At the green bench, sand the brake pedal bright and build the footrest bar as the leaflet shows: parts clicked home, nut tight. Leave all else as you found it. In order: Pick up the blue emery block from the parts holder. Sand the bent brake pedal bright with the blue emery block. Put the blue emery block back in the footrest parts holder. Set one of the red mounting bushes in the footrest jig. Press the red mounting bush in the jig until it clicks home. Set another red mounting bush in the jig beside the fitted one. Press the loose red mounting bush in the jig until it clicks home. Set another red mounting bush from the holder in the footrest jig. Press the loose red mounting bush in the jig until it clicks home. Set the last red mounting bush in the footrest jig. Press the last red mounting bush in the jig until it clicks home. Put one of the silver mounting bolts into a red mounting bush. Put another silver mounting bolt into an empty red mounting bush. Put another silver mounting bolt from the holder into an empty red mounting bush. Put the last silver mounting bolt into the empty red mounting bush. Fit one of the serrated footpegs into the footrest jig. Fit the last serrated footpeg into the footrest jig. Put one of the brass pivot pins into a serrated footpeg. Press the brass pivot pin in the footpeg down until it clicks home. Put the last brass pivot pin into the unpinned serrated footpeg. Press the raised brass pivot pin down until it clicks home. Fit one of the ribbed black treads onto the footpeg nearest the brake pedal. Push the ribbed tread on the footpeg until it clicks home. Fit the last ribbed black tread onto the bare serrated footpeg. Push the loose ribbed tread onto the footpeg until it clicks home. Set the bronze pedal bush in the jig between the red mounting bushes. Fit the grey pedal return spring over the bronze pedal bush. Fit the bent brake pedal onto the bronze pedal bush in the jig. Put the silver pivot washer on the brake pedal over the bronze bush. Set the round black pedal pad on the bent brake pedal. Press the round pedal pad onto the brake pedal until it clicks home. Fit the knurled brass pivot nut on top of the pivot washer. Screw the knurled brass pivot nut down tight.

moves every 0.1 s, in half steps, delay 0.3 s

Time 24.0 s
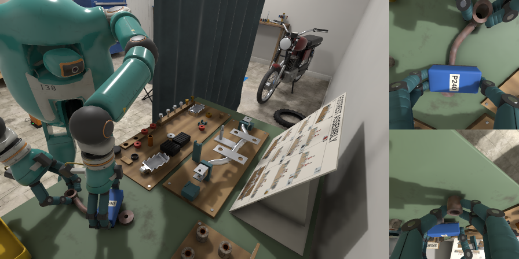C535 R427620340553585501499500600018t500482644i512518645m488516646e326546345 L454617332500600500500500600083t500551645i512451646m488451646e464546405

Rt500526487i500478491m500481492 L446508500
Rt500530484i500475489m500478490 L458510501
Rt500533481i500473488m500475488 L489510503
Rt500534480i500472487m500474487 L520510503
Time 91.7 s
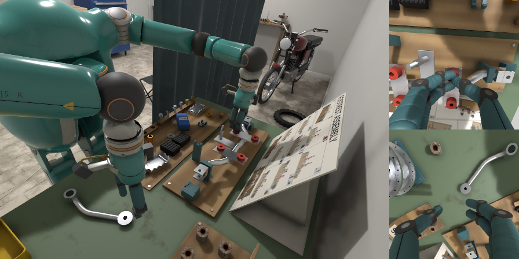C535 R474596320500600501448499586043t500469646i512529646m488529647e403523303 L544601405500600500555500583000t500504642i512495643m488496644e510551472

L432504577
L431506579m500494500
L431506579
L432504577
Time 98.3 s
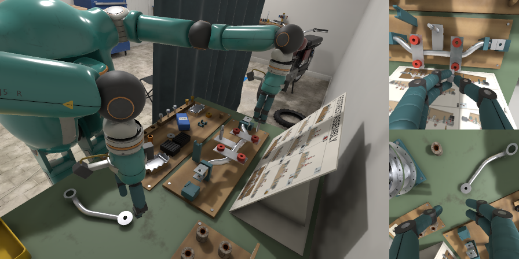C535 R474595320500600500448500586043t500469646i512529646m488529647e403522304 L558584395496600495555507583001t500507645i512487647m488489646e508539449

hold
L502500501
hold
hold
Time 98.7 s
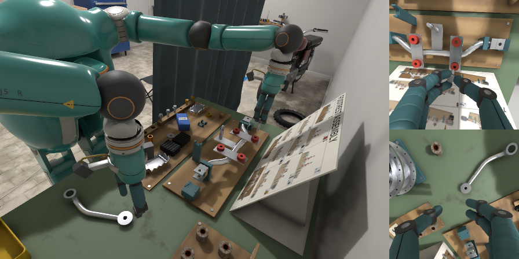C535 R474595320500600500448500586043t500469646i512529646m488529647e403522304 L559584395496600495555507583001t500507645i512487647m488489646e508539450

hold
L499512502499500502500
L501526502499500504500
L503530503498500506500
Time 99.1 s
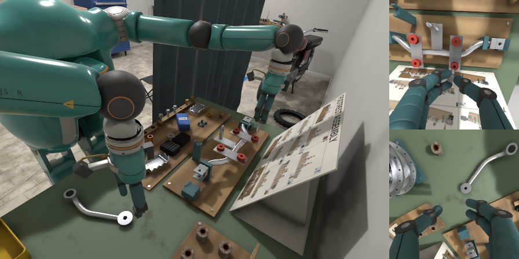C535 R474595320500600500448500586043t500469646i512529646m488529647e403522304 L559584395496600494555507583001t500507645i512487647m488489646e508539450

L501524502
L500520500
L502518501
hold
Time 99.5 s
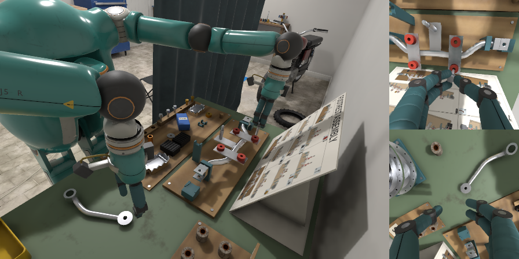C535 R474595320500600500448500586043t500469646i512529646m488529647e403522304 L559589396493600494555509583001t500507645i512487647m488489646e507541449

hold
hold
L498510499
L500520500
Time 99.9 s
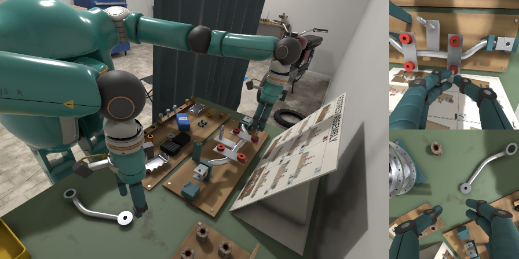C535 R474595320500600500448500586043t500469646i512529646m488529647e403522304 L559592396493600494555509583001t500507645i512487647m488489646e507543449

L500528500
L500528500
L500524500
L500520500
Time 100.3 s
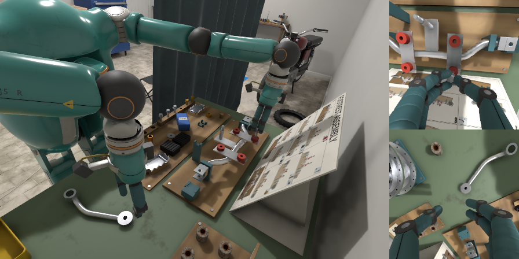C535 R474595320500600500448500586043t500469646i512529646m488529647e403522304 L559595396493600494555509583001t500507645i512487647m488489646e507544449

hold
hold
hold
L500500500
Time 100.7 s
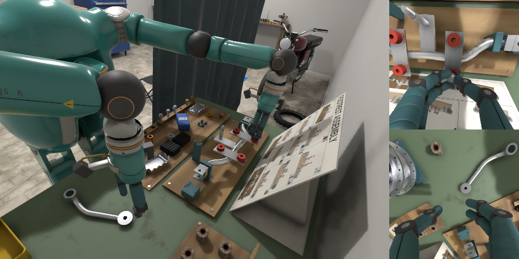C535 R474595320500600500448500586043t500469646i512529646m488529647e403522304 L559600396493600494555509583001t500507645i512487647m488489646e507547449

Lt500494497i500505498m500504498
L500500500t500498499i500502499m500501499
L500498500t500501500i500499500m500499500
L500496500t500502500i500498500m500498500
L498494501t500503500i500497500m500497500
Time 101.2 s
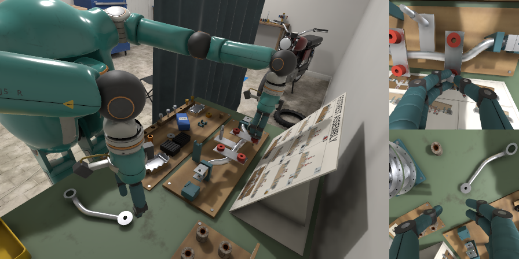C535 R474595320500600500448500586043t500469646i512529646m488529647e403522304 L559600396493600494555509583002t500507645i512487647m488489646e507547449

L484486514t500504500i500496500m500495500e513500545
L466482528t500514500i500488500m500487500e519504577
L447490544502500499500t500521500i500482500m500481500
L434496553t500518500i500487500m500487500
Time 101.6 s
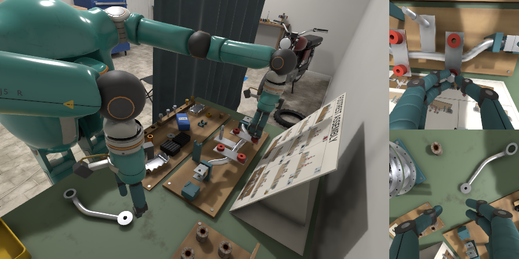C535 R474595320500600500448500586043t500469646i512529646m488529647e403522304 L559599396493600493555509583007t500510645i512484647m488487646e507547450

L426502559502500499500i500494500m500493500
L424504560
L422504560502500501500
L423504562502500501500
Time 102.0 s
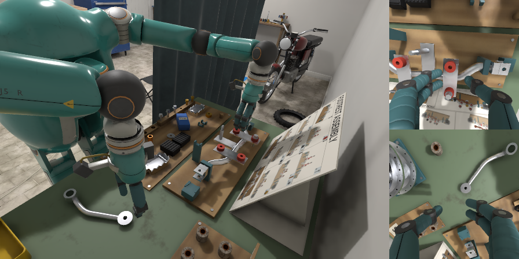C535 R474595320500600500448500586043t500469646i512529646m488529647e403522303 L547597406495600495555507583043t500530646i512469647m488470647e510549470

L421504562502502501500
L422504560502502499500
L424504560e474480574
L424504560502500501500e473474571
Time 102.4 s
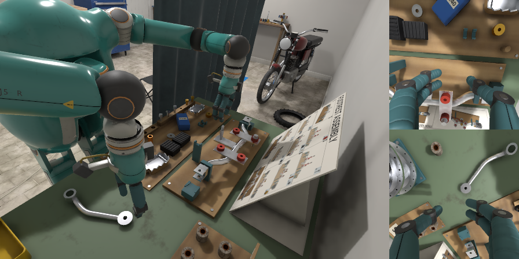C535 R474595320500600500448500586043t500469646i512529646m488529647e403522303 L530598420497600496555505583046t500532646i512469647m488469647e508551491

L424504560502500501500
L424506560502500499500
L426500559502500499500
L427502557
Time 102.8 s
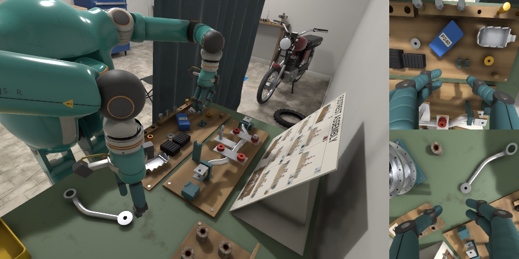C535 R474595320500600501448500586043t500469646i512529646m488529647e403522304 L512599434498600498556503583046t500532646i512469647m488469647e503547508

L437502549502500501500
L452502539
L471502523502500501500
hold
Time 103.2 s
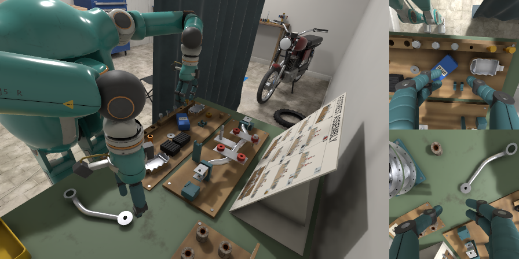C535 R474595320500600500448500586043t500469646i512529646m488529647e403522303 L495600448500600499555501583046t500532646i512469647m488469647e492537524

hold
hold
L500500500
hold
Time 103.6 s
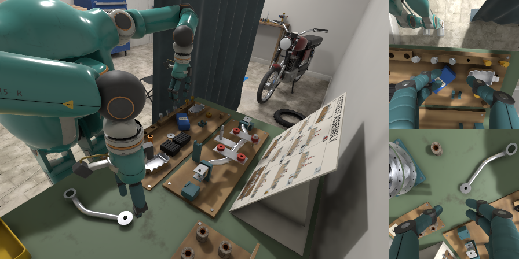C535 R474595320500600500448500586043t500469646i512529646m488529647e403522303 L491600451500600500555500583046t500532646i512469647m488469647e490533526

hold
L492514506498500501500t500497500i500503500m500502500
L482530512493500504500t500495500i500506500m500505500
L478540513493500504500t500495500
L480542511493500504500t500495500i500506500m500505500
L488536507t500495500i500506500m500505500
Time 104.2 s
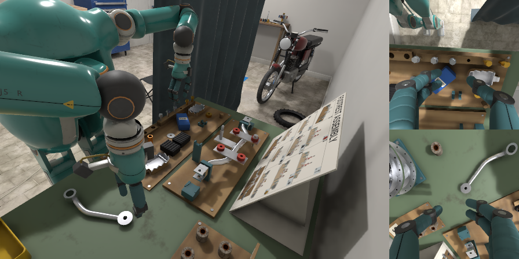C535 R474595320500600500448500586043t500469646i512529646m488529647e403522303 L491601452499600499555501583045t500532646i512469647m488470647e489533527

L495528503t500495500i500506500m500505500
L498518499t500495500i500506500m500505500
L500508500t500495500i500506500m500505500
Lt500495500i500506500m500505500
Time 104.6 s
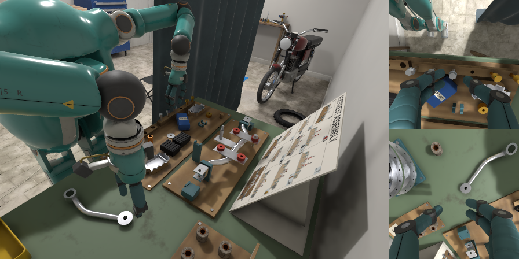C535 R474595320500600500448500586043t500469646i512529646m488529647e403522303 L486609454496600494555507583032t500525646i512477647m488476646e486532530

Lt500495500i500506500m500505500
Lt500495500i500506500m500505500
Lt500495500i500506499m500505500
Lt500495500i500506499m500505500
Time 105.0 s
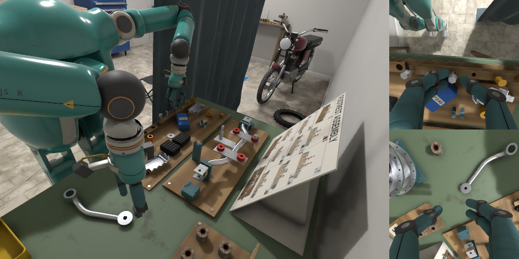C535 R474595320500600500448500586043t500469646i512529646m488529647e403522303 L486612454496600494555507583019t500519646i512484647m488482647e486534530

Lt500499500i500501500m500505500
Lm500502500
L500502500t500496498i500503499m500502499
L500500500t500492497i500505498m500503498
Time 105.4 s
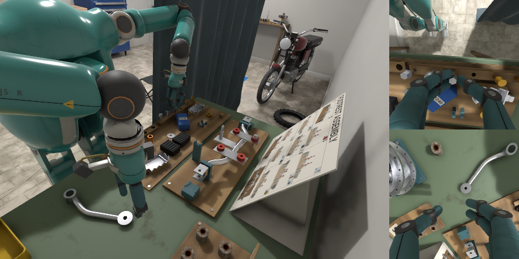C535 R474595320500600500448500586043t500469646i512529646m488529647e403522303 L486612454496600494555507583008t500514646i512490647m488487647e486534530

L500490500
L500478500
L500464500i500504499m500504499e495488505
L501452498e491486504
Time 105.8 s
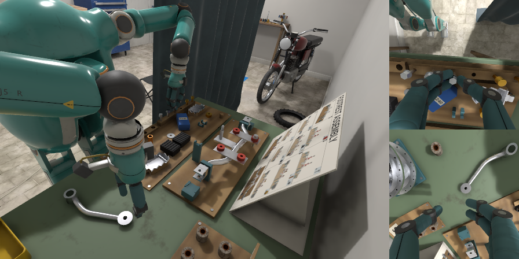C535 R474595320500600500448500586043t500469646i512529646m488529647e403522303 L486612454496600494555507583006t500512645i512490647m488488647e486534530

Re499496502 L503440495e493482502
L508430488m500505498
L512420478
L520408470
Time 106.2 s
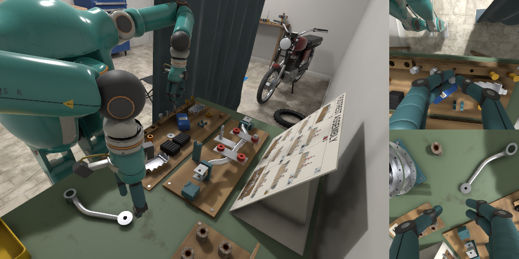C535 R474594320501600500448500586043t500469646i512529646m488529647e403522304 L486602454497600494555507583003t500510645i512492646m488489646e485529531

L529422454499500502500t500495498i500504498
L542442435t500494498i500505498m500505498
L552468421t500493498m500506498
L556488414
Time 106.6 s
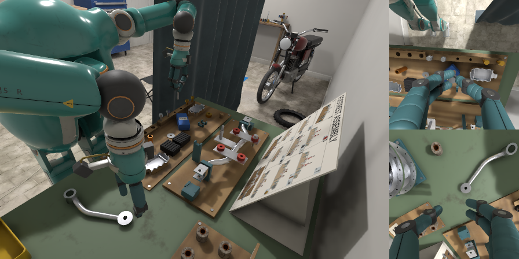C535 R474595320501600500448500586043t500469646i512529646m488529647e403522304 L490584449497600494555507583002t500510645i512492646m488489646e491532525

L558498414t500493497i500506498e547514409
L558500414t500494497i500505498e535496416
L558500414t500493497i500506498e528490419
L560500415m500507497e522492417
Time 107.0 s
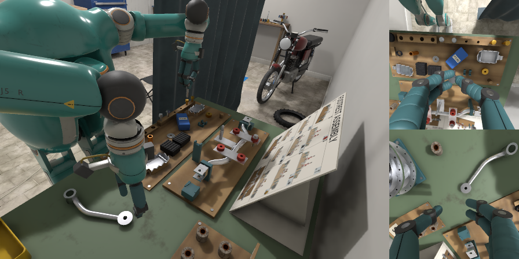C535 R475595320500600500448500586043t500469646i512529646m488529647e403522304 L501578431495600495555507583002t500510645i512492646m488490646e504541504

L560504415e519502414
L561500413
L561500413
L560502415
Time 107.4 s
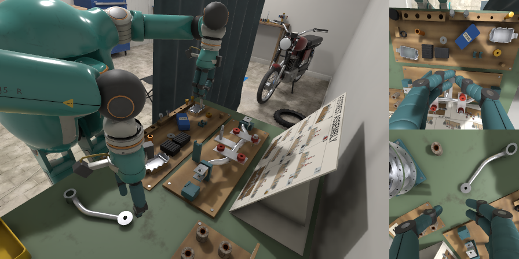C535 R474595320500600500448500586043t500469646i512529646m488529647e403522304 L514578412495600495555507583002t500510645i512493646m488490646e510540484

L560504415
L560504415
L557510420
L553518425
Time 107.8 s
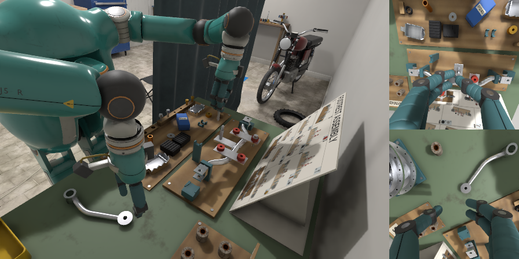C535 R474595320500600500448500586043t500469646i512529646m488529647e403522304 L525578395495600495555507583002t500510645i512493646m488490646e511540468

L545526440
L535530454
L521524475
hold
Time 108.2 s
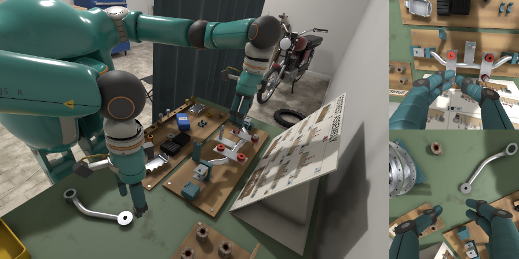C535 R474595320500600500448500586043t500469646i512529646m488529647e403522304 L537580377495600495555507583001t500510645i512493646m488490646e506538445

Lt500495498i500505498m500506498
Lt500496498i500504498m500505498
hold
hold
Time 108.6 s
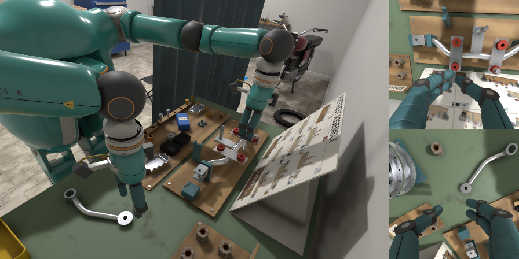C535 R474595320500600500448500586043t500469646i512529646m488529647e403522304 L542584370496600495555507583002t500510645i512493646m488490646e502537434

hold
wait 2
L500512500501500502500
L500526500503500505500
L499530498503500505500
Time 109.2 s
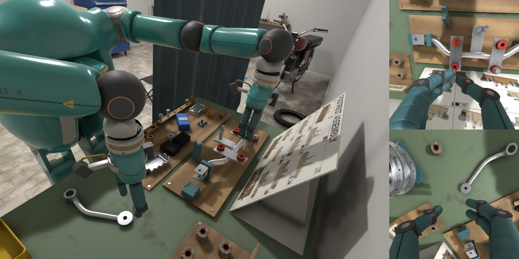C535 R474595320500600500448500586043t500469646i512529646m488529647e403522304 L542584371496600494555507583002t500511645i512493646m488490646e502537435

L500524500
L500520500502500501500
L500516500
L501508498
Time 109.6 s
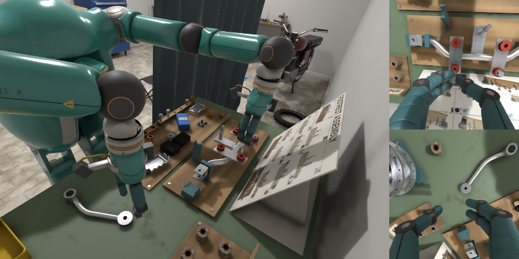C535 R474595320500600500448500586043t500469646i512529646m488529647e403522304 L542589370493600496555507583002t500511645i512493646m488490646e500540432

hold
L500500500
hold
hold
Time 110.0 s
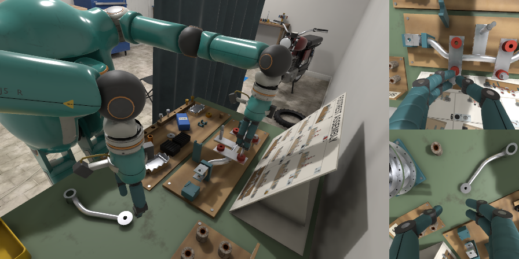C535 R474595320500600500448500586043t500469646i512529646m488529647e403522304 L542592370493600497555507583002t500511645i512493646m488490646e500540431

L500510500
L500520500
L500526500
L500528500
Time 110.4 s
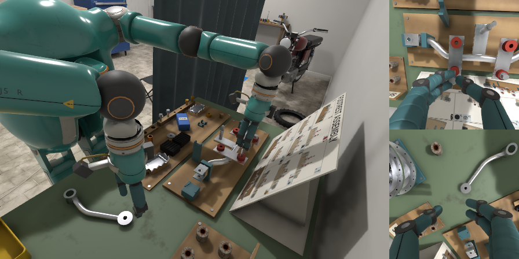C535 R474595320500600500448500586043t500469646i512529646m488529647e403522304 L542592370493600497555507583002t500511645i512493646m488490646e500541431

L500526500
L500520500
L500510500
hold
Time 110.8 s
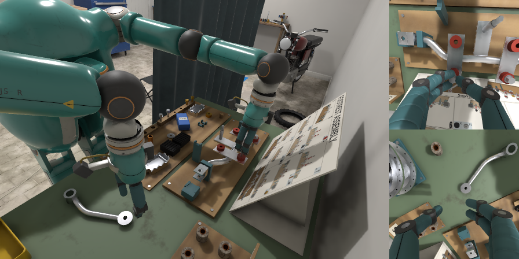C535 R474595320500600500448500586043t500469646i512529646m488529647e403522304 L542598370493600497555507583002t500511645i512493646m488490646e500544432

hold
Lt500496499i500502499m500503499
L500498500t500499500i500501500m500501500
Lt500501500i500499500m500499500
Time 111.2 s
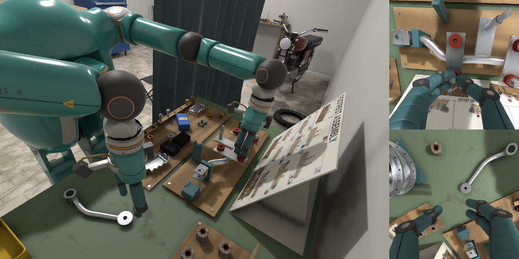C535 R474595320500600500448500586043t500469646i512529646m488529647e403522304 L542600370493600497555507583002t500511645i512493646m488490646e500545432

L498492501t500502500i500498500m500498500
L490468508t500503500i500496500m500497500
L481448518t500504500i500495500m500496500e526480549
L464450532t500512500i500486500m500487500e535486571
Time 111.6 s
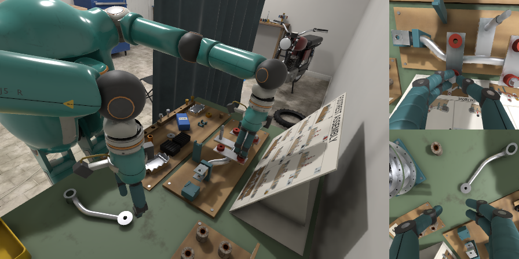C535 R474595320500600500448500586043t500469646i512529646m488529647e403522304 L541599371493600497555507583005t500512645i512492646m488489646e500545432

L449466544t500518500i500480500m500482500
L438478552501500498500m500486500
L428488561m500492500
L420496567502500499500
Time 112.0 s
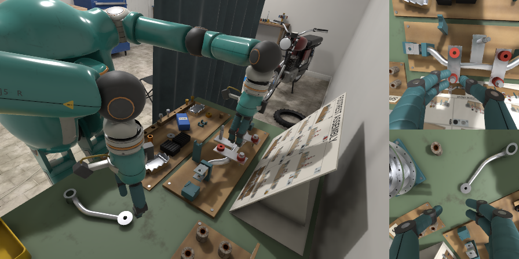C535 R474595320500600500448500586043t500469646i512529646m488529647e403522304 L536590376494600497555506583022t500520646i512483646m488480646e505542442

L419500569
L420500567502500501500
L417500569502500501500e500500570
L417500569502500499500
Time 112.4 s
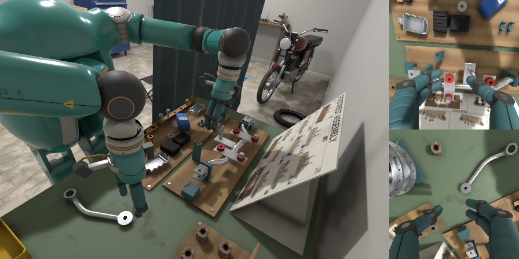C535 R474595320500600500448500586043t500469646i512529646m488529647e403522303 L520588390496600497555504583045t500532646i512470646m488470646e510545462

L420500567
L420504567502500501500
L420506567502498501500
L423516564502498499500
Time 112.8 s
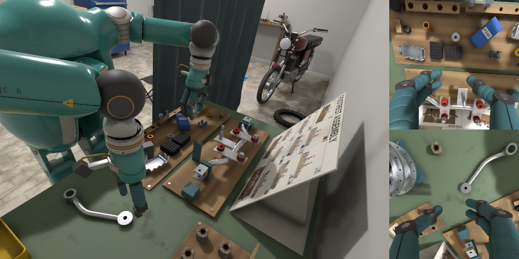C535 R474595320500600500448500586043t500469646i512529646m488529647e403522304 L500588407498600498555502583046t500532646i512469646m488469646e510546481

L429532557
L441546548
L460550535502500501500
L476540520
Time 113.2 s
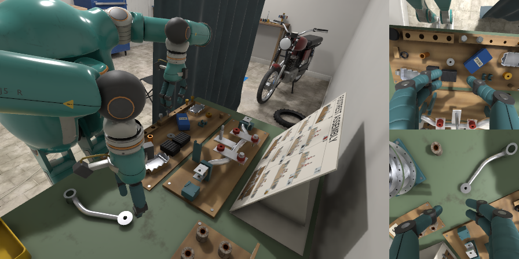C535 R474595320500600500448500586043t500469646i512529646m488529647e403522304 L483592422500600499555500584046t500532646i512469646m488469646e508546492

L490520508
hold
hold
hold
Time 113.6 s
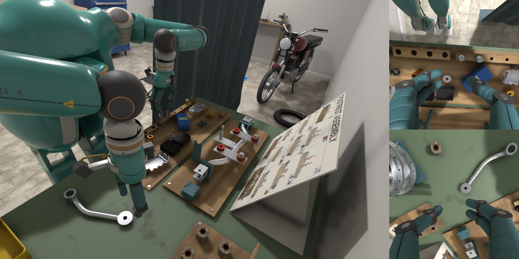C535 R474595320500600500448500586043t500469646i512529646m488529647e403522304 L477600427500600500555500584046t500532646i512469646m488469646e507550495

B499504500
B498512499
B496521498
B495526498
B495527498
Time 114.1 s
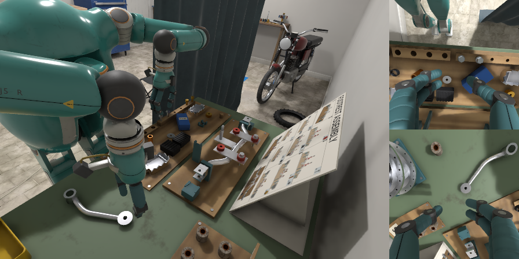C535 R474595320501600501448500586043t500469646i512529646m488529647e403522304 L477600427500600500554500584046t500532646i512469646m488469646e507550496

B495524498
B497517499
B499508499
hold
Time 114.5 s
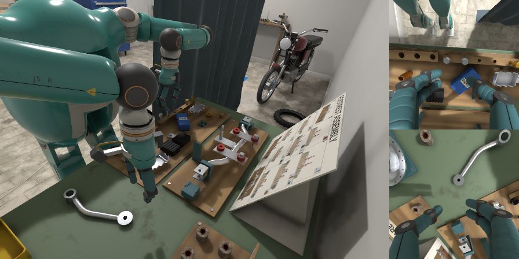C535 R478595330500600500449500586043t500469646i512529646m488529647e406522314 L482600437500600500555500584046t500532646i512469646m488469646e512550505

hold
hold
hold
hold
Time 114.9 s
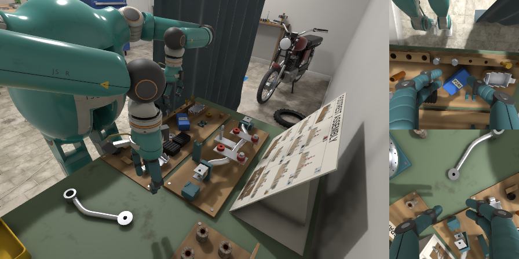C535 R480595334500600500449500586043t500469646i512529646m488529647e408522318 L483600441500600500555500583046t500532646i512469646m488469646e514550509

hold
hold
L493520511495500503500t500495500i500505500m500505500
L486540521493500504500
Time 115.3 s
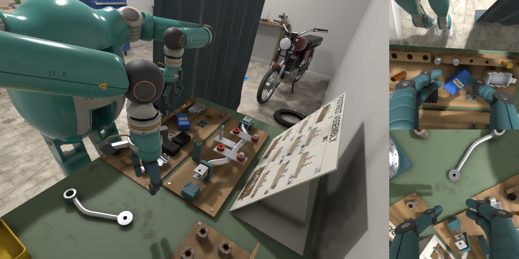C535 R480595334500600500449500586043t500469646i512529646m488529647e408522318 L483600441500600500555500583046t500532646i512469646m488469646e514550508

L486538521493502504500t500495500i500505500m500505500e480552536
L489528511495504503500t500495500i500504500m500505500e471608515
L492522508498502501500t500496499i500502500m500502500e446670494
L497514510498498501500t500499500i500499500m500499500e443644489
